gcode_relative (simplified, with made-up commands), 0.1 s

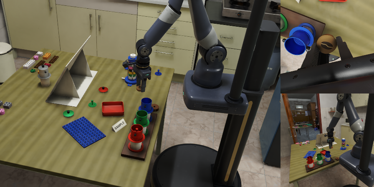R 399 87 942, 1 0 -100, 52 -85 1, 42. Base. Camera 309 1411 1813, 6 -82 -57, -99 -10 5

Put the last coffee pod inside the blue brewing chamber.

G91 G1 X-10.6 Y20.2 Z3.8 A0.0 B0.0 C0.0 S41.5
